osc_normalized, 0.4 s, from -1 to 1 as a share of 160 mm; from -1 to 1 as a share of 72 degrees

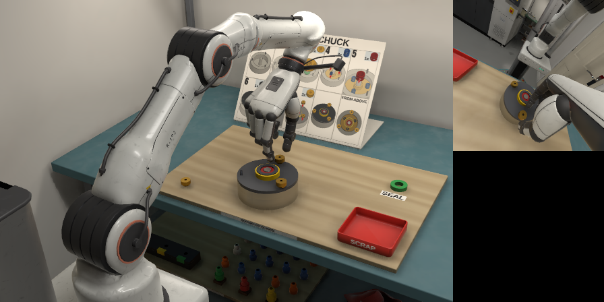R 617 -32 102, -1 -2 -100, -98 21 0, 21, tips 22 37 177, 22 97 179, 9 61 105, -14 57 94, -30 55 84. Base. Camera -450 -595 776, 72 49 -49, 53 -85 -6

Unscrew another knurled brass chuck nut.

[0.002, -0.003, -0.062, 0.002, 0.000, -0.306, 0.83, -0.003, 0.032, 0.000, 0.005, -0.042, -0.002, -0.002, 0.007, 0.000, 0.000, 0.000, 0.000, 0.000, 0.000, 0.000, 0.000, 0.000, 0.000]
